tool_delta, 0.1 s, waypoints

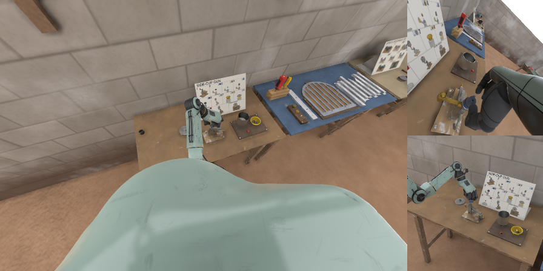R 63 771 526, 0 100 0, 100 0 10, 18, tips 23 30 129, 23 82 131, 8 52 89, -13 48 80. Base. Camera 952, 0 87 49, 100 0 0

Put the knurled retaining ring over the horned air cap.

R500500468500500500501t500500499i500500500m500500499r500500500 B499500500
